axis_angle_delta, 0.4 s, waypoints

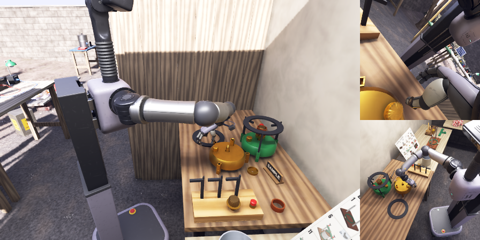R 416 -204 123, 0 0 -100, -90 44 -1, 45, tips 12 11 105, 20 68 105, 5 68 105, -8 34 55. Base. Camera -122 -831 697, 46 75 -48, 85 -53 -1

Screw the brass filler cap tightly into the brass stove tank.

position: 0.9 -0.4 0.4; rotation: 0.00 0.01 1.00 36.9; thumb: 0.0 0.0 0.0; index: 0.0 0.0 0.0; middle: 0.0 0.0 0.0; ring: 0.0 0.0 0.1
base: 0.0 0.0 0.0
